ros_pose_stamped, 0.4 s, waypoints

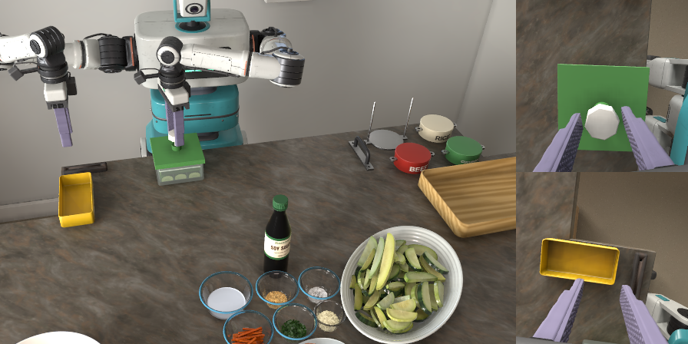R 351 -358 192, 0 0 -100, -100 -7 0, 50. L 287 -77 122, 0 0 -100, -97 -25 0, 54. Base. Camera 1623 -128 1022, -77 17 -61, 19 98 3
right_pose: {position: {x: 0.3507, y: -0.3576, z: 0.1916}, orientation: {x: -0.730, y: 0.683, z: 0.000, w: 0.000}}
right_gripper: {position: 0.0504}
left_pose: {position: {x: 0.2875, y: -0.0770, z: 0.1220}, orientation: {x: 0.790, y: -0.613, z: 0.000, w: 0.000}}
left_gripper: {position: 0.0542}
base: {forward: 0.0000, left: 0.0000, turn_left: 0.000}

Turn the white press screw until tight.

right_pose: {position: {x: 0.3507, y: -0.3575, z: 0.1916}, orientation: {x: -0.730, y: 0.683, z: -0.001, w: 0.000}}
left_pose: {position: {x: 0.2872, y: -0.0771, z: 0.1227}, orientation: {x: 0.975, y: -0.222, z: 0.001, w: -0.001}}
